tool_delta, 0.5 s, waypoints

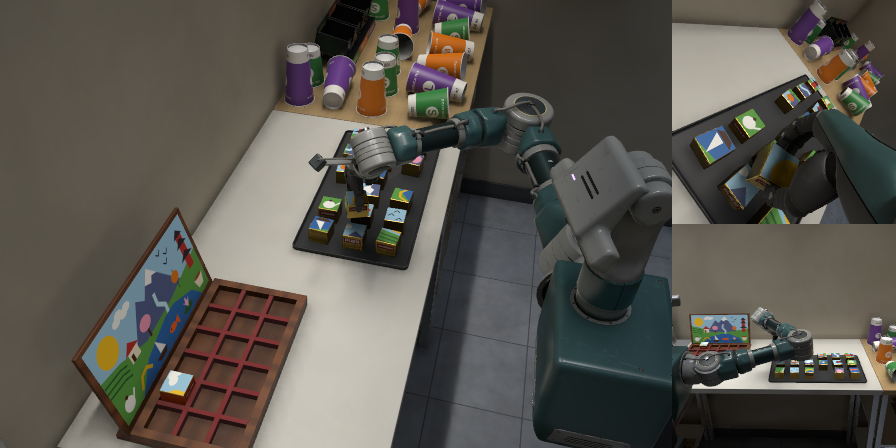R 46 909 1127, 3 100 3, -13 -3 99, 41, tips 15 18 124, 23 74 125, 6 74 125, -9 41 58, -21 40 52. Base. Camera 1032, 0 66 75, 100 0 0

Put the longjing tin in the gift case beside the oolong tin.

R621369494497500458485t501511498i499493499m501493498r499501499l500502498 B500500500
